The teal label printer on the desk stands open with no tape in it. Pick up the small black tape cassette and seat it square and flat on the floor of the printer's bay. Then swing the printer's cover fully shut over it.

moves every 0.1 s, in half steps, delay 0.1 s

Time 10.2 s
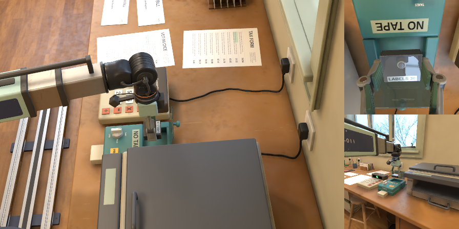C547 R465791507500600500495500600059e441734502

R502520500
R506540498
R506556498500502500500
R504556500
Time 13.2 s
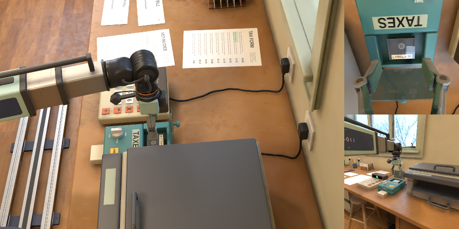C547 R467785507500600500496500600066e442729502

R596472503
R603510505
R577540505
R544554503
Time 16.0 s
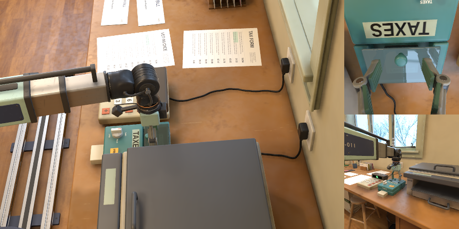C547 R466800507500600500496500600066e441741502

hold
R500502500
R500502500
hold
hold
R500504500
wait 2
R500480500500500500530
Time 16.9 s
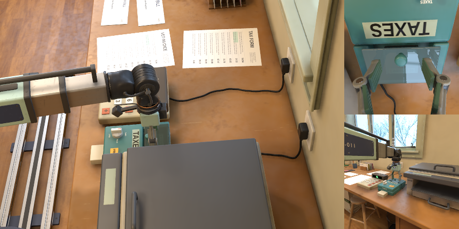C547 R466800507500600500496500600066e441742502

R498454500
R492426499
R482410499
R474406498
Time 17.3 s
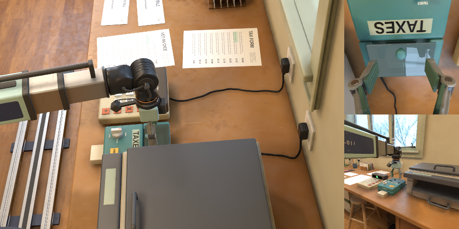C547 R465793507500600500496500600085e441736502

R466412498
R466426498
R470442498
R482466499
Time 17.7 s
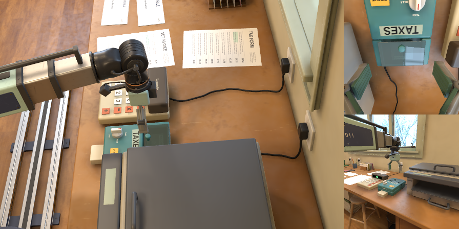C547 R460777507500600500495500600096e435723501

hold
R498498500
hold
hold
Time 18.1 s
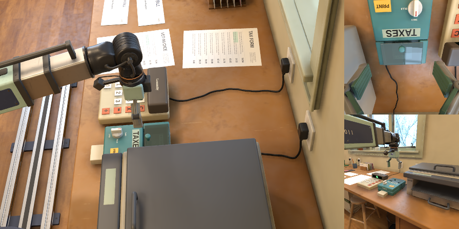C547 R458773507500600500495500600096e433719501

hold
hold
hold
hold
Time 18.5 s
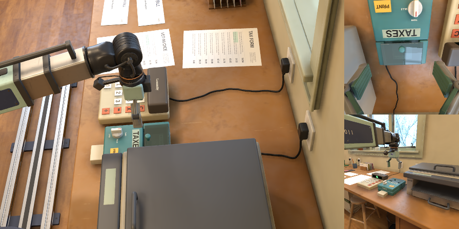C547 R457773507500600500496500600096e433719501

hold
hold
hold
hold
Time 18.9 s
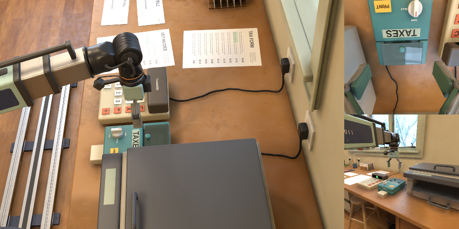C547 R458773507500600500496500600096e433719501

done
